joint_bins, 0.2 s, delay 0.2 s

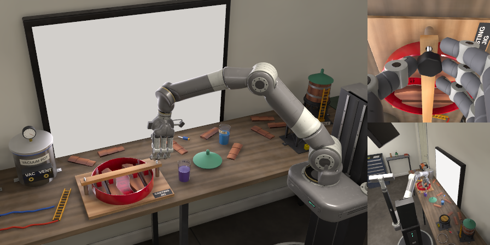R joints 41 38 -1 76 -9 67 -152, 597 -428 146, 19 0 -98, 4 100 1, 32, tips 0 -28 176, 30 23 178, 0 28 178, -30 22 177. Torso joints 680. Base. Camera 1121 1040 1226, -35 -79 -51, -92 40 1

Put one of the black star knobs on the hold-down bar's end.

128 129 128 129 129 125 129 28 128 128 128 128 128 128 128 128 128 128 128 128 128 128 128 128
